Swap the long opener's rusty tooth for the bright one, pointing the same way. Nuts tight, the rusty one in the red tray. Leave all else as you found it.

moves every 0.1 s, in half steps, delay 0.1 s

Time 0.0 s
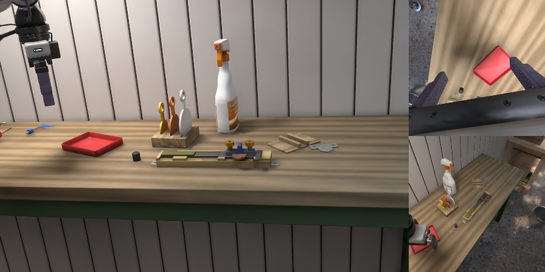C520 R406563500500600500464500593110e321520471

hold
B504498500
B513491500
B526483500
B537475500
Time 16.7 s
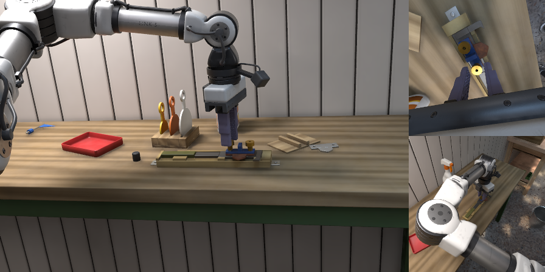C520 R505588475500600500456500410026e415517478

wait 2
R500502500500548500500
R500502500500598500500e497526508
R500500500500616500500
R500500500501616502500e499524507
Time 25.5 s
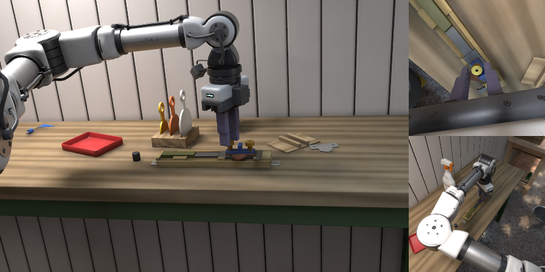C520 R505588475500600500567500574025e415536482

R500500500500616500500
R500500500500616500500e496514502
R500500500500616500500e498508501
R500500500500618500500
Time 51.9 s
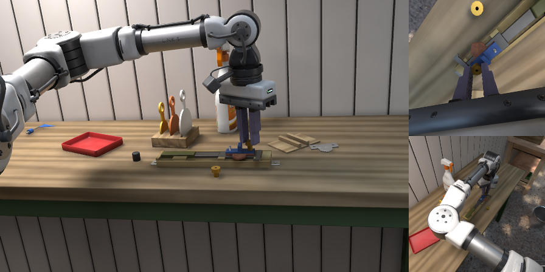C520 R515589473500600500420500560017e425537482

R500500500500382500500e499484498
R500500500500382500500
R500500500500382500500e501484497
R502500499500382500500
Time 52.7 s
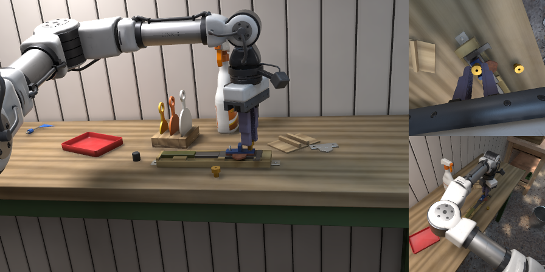C520 R515589473500600500450500413017e425531481

R502500499500496500500
hold
R500500500
hold
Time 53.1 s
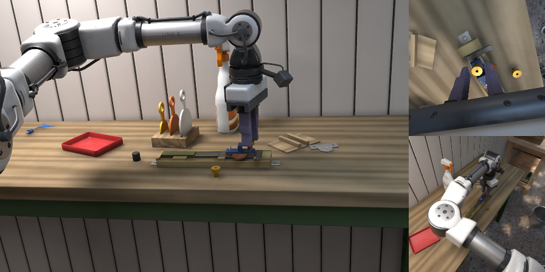C520 R516589473500600500455500411026e425531481

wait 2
R500500500500548500500e500500500
R500500500500598500500
R500500500500616500500e499516503
R500500500500616500500
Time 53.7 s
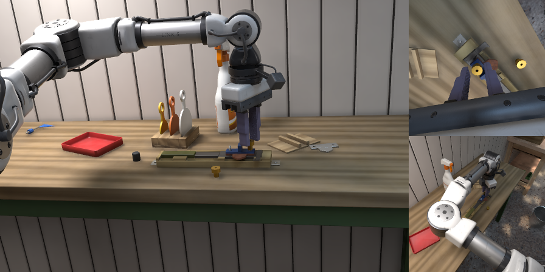C520 R515589473500600500419500441026e425533481

R500500500500618500500e501512502
R500500500500618500500
R500500500500616500500e503510501
R500502500500616500500
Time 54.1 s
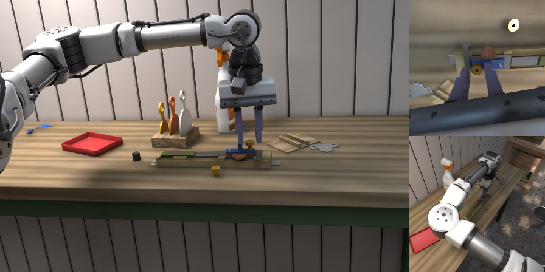C520 R515589473500600500403500524026e425536481

R500500500500618500500e503510501
R500500500500618500500
R500500500500616500500e504506500
R500500500500616500500
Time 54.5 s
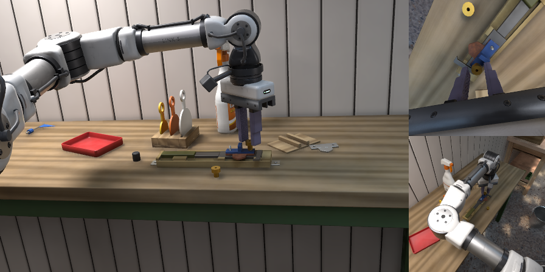C520 R515589473500600500447500585026e425538482

R500500500500616500500e504508500
R500500500500618500500
R500500500502618499500e498508501
R500500500502616499500
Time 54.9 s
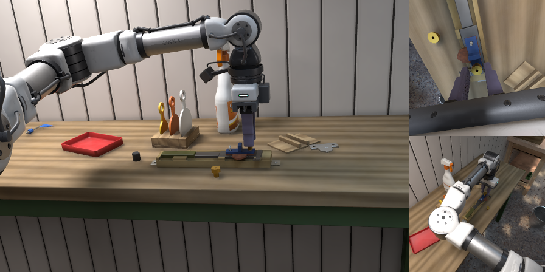C520 R515589473500600500532500595026e426540482

R498500501500616500500e500502500
R500500500500618500500
R500500500500616500500e504506500
R499500498500616500500
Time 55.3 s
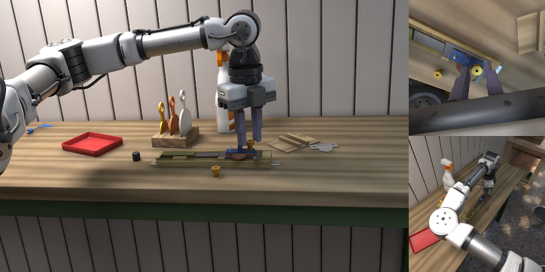C520 R515589473500600500593500536026e426541482

R500500500500618500500e500502500
R500502500500618500500
R500500500500616500500e500502500
R500500500500616500500
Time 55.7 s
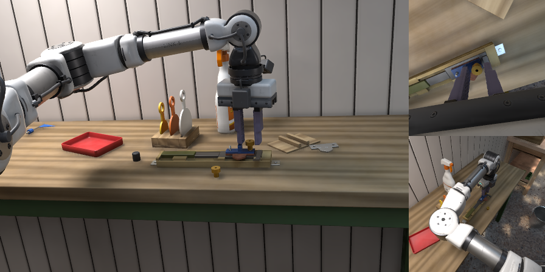C520 R515589473500600500587500451026e426543482

R500500500500616500500
R500500500500610500485e500502500
R500500500500572500500
R500500500500530500500
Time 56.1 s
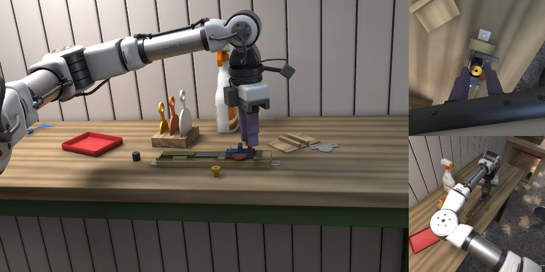C520 R515589472500600500520500402026e426544482

R500502500500508500500
hold
hold
hold
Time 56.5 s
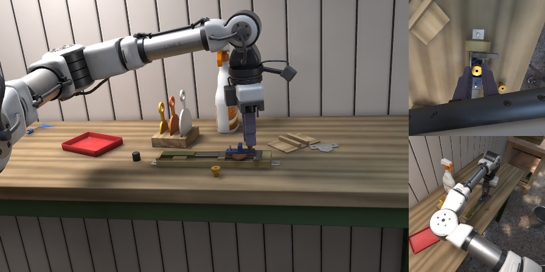C520 R515589473500600500507500400017e426544482

R500500500500500500493
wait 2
R500498500500450500500
R500498500500402500500e500498500
R500498500500384500500e496492500
R500498500500384500500
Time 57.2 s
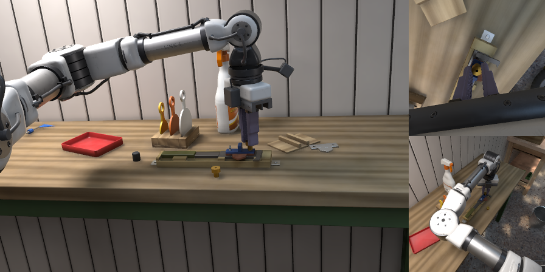C520 R515589473500600500551500414017e426544482

R500498500500382500500e500496500
R500498500500382500504e500492500
R500498500500382500500e496490500
R500498500500382500500
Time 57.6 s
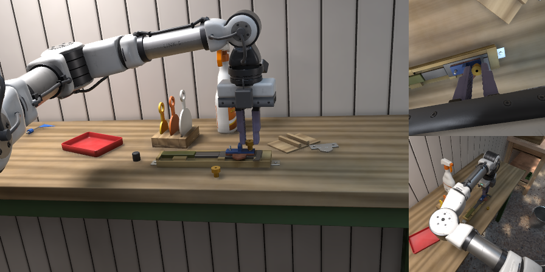C520 R515589473500600500599500485017e426542482

R500498500500382500500e502490499
R500498500500384500500
R500498500500384500500e502488499
R500498500500382500500
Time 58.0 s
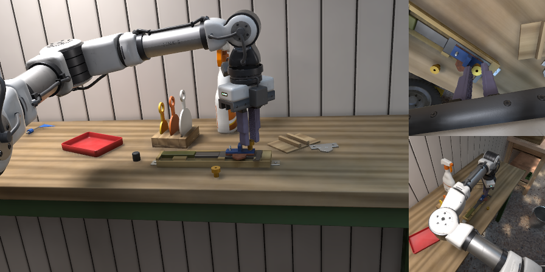C520 R515589473500600500575500566017e426541482

R500498500500382500500e502490499
R500498500500382500500
R500498500500382500500e502490499
R500498500500382500500
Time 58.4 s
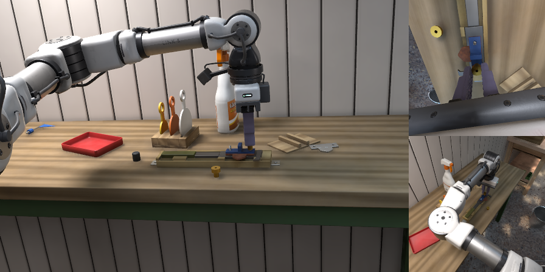C520 R515589473500600500496500600017e425539482

R500498500500382500500e497488499
R500498500500384500500
R500498500500384500500e499484498
R500498500500382500500
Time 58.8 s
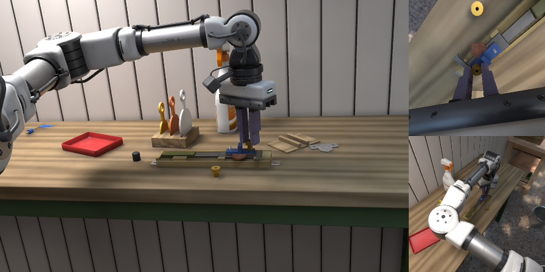C520 R515589473500600500420500560017e425537482

R500498500500382500500e499484498
R500498500500382500500
R500498500500382500500e501484497
R500498500500382500500
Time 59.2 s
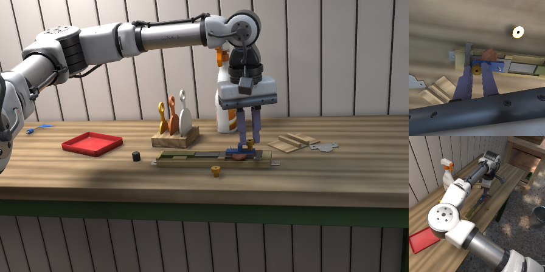C520 R515589473500600500403500476017e425534481

R500498500500382500500e501484497
R500498500500392500510
R500498500500432500509
hold
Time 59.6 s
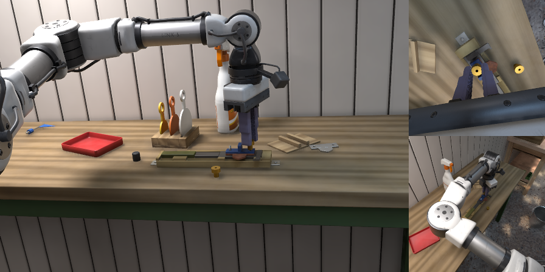C520 R515589473500600500450500413017e425531481

R500498500500496500500e499490498
hold
hold
hold
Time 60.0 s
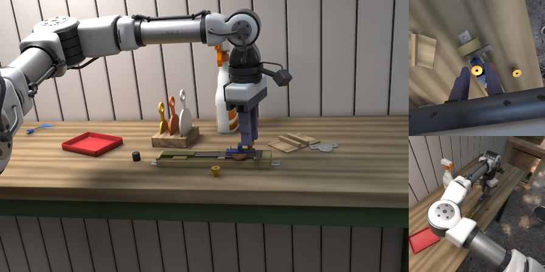C520 R515588473500600500454500411026e425530480

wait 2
R500500500500548500500
R500500500500598500500e499514503
R500500500500616500500
R500500500500616500500e501512502
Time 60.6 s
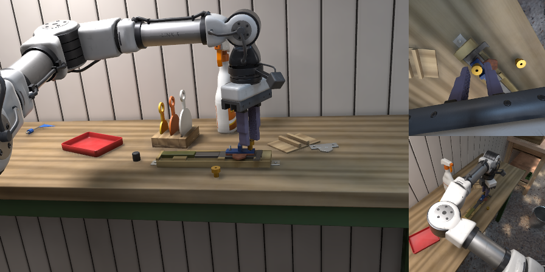C520 R515588473500600500426500432026e425532481

R500502500500616500500
R500500500500618500500
R500500500500618500500e503510501
R500500500500616500500
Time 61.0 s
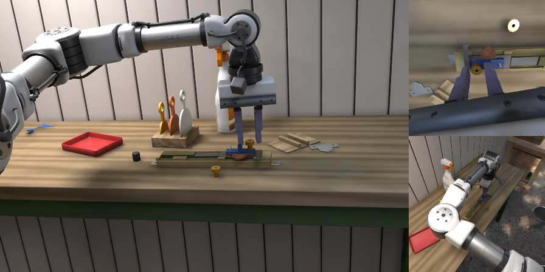C520 R515588473500600500401500514026e425536481

R500500500500616500500e503510501
R500500500500618500500
R500500500500618500500e498508501
R500500500500616500500
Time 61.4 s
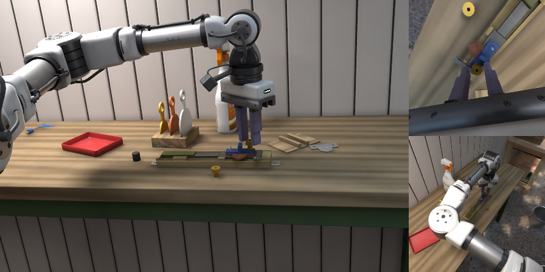C520 R515588473500600500447500585026e425538482

R500500500502616499500e498506501
R500500500502618499500
R500500500500618500500e504506500
R500500500500616500500
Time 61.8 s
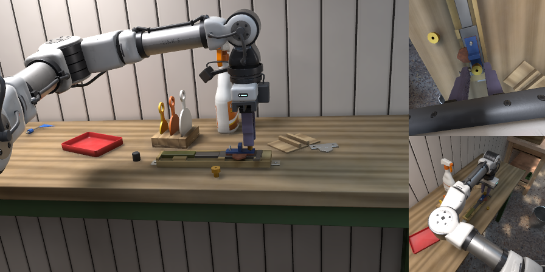C520 R515588473500600500532500595026e425540482

R500500500500616500500e500504500
R500500500500616500500
R500500500500616500500e500504500
R500500500500618500500
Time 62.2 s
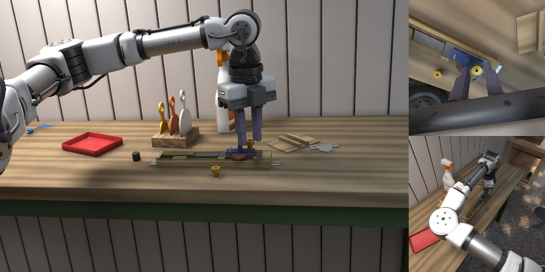C520 R515588473500600500593500536026e426541482

R498500501500618500500e498508501
R500500500500616500500
R500500500500616500500e500500500
R500502500500618500500
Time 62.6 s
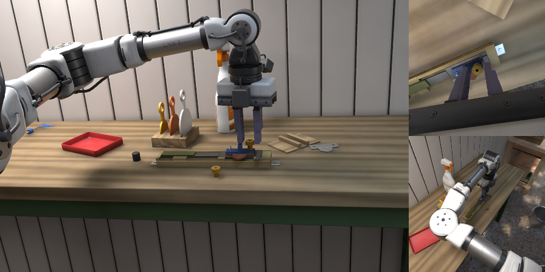C520 R515588473500600500587500451026e426543482

R500500500500618500500
R500500500500610500485e500502500
R500500500500570500500
R500500500500530500500
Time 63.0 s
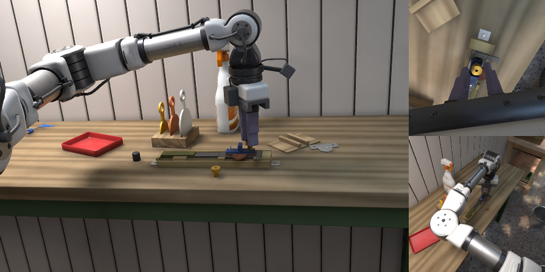C520 R515589473500600500520500402026e426544482

hold
R500500500
hold
hold
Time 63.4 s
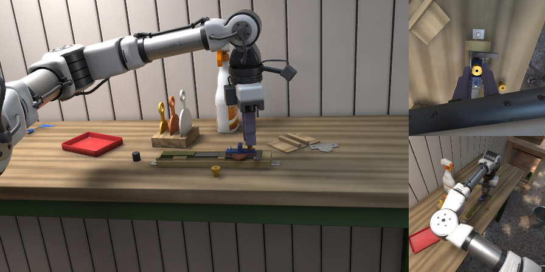C520 R515589473500600500507500400017e426544482

R500500500500500500492
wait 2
R500500500500450500500
R500500500500402500500e500496500
R500500500500384500500
R500500500500384500500e500494500
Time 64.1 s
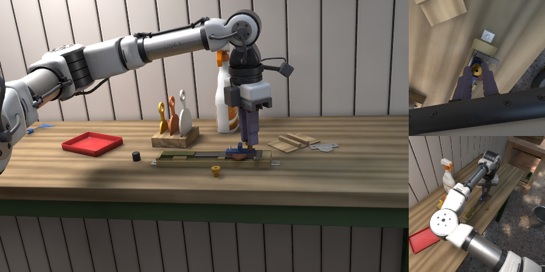C520 R515589473500600500551500414017e426544482

R500500500500382500500
R500500500500382500500e496488500
R500500500500382500500
R500500500500382500500
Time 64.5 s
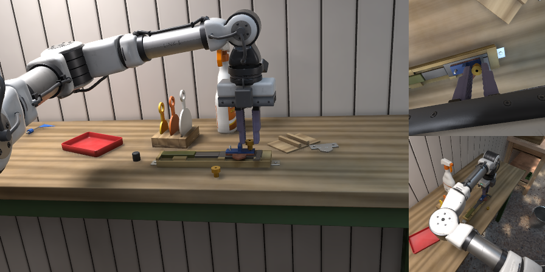C520 R515589473500600500599500485017e426542482

R500500500500384500500e500496500
R500500500500384500500
R500500500501382502500e502490499
R500498500501382502500
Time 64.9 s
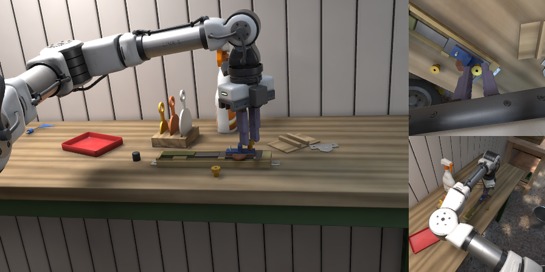C520 R515588473500600500575500566017e426541482

R500498500500382500500e497486499
R500498500500382500500
R500498500500382500500e497486499
R500498500500382500500
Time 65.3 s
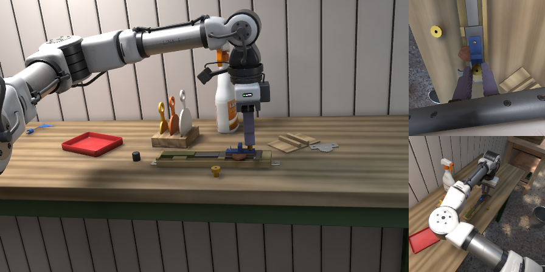C520 R515588473500600500496500600017e426539482

R500498500500382500500e497488499
R500498500500384500500
R500498500500384500500e497488499
R500498500500382500500
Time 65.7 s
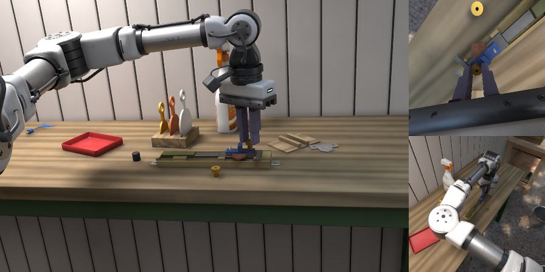C520 R515588473500600500420500560017e425537482

R500498500500382500500e499486498
R500498500500382500500
R500498500500382500500e499486498
R500498500500382500500
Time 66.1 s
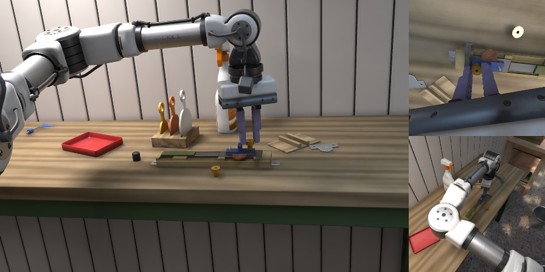C520 R515588473500600500403500476017e425535481

R500498500500382500500e497480497
R500498500500392500510
R500498500500432500508
hold
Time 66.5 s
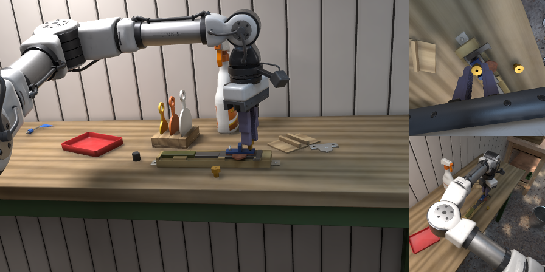C520 R515588473500600500453500412017e425531481

R500498500500496500500
hold
hold
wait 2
R500500500500550500500e500502500
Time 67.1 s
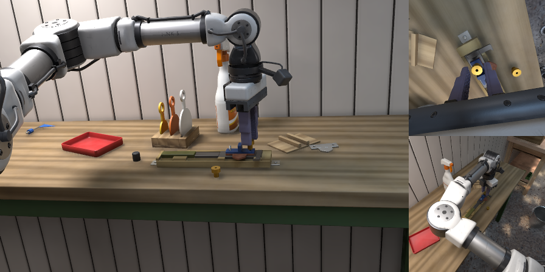C520 R515588473500600500454500411025e425531481

R500500500500598500500
R500500500500616500500e499514503
R500500500500618500500
R500502500500618500500e501514502
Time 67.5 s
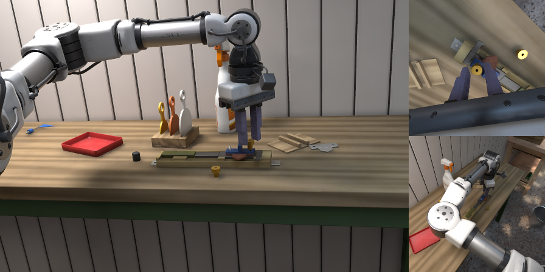C520 R515588473500600500413500450025e425533481

R500502500500618500500
R500500500500616500500e503510501
R500500500500616500500
R500500500500618500500e503510501
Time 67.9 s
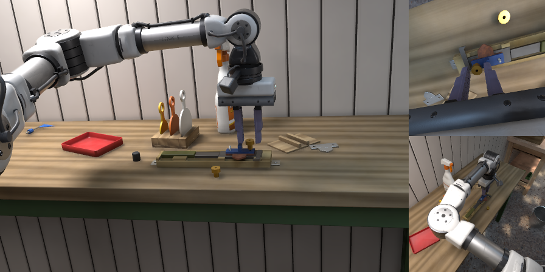C520 R515588473500600500407500536025e425536481

R500500500500618500500
R500500500500618500500e498508501
R500500500500618500500
R500500500502618499500e498506501
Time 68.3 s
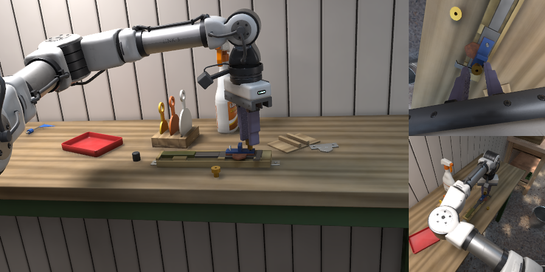C520 R515588473500600500468500595025e425538482

R500500500500618500500
R500500500500616500500e504506500
R500502500500616500500
R500500500500618500500e500504500
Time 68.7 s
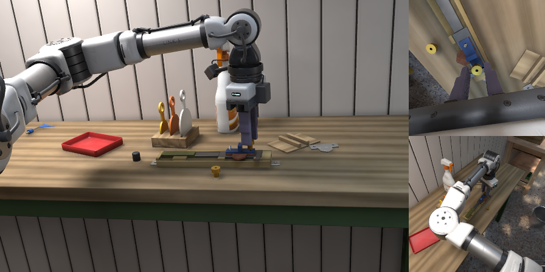C520 R515588473500600500553500585025e426540482

R500500500500618500500
R500500500500618500500e498508501
R500500500500610500485
R500500500500572500500
